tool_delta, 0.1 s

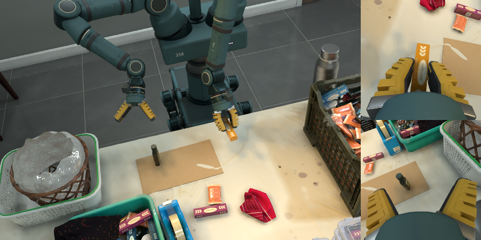R -284 1003 979, -6 56 -83, -100 -1 7, 87. L 53 1081 990, 21 69 -70, -96 1 -29, 23. Camera 1164, -8 72 69, 99 12 0

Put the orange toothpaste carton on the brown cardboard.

R500500500 L510556510486500511494
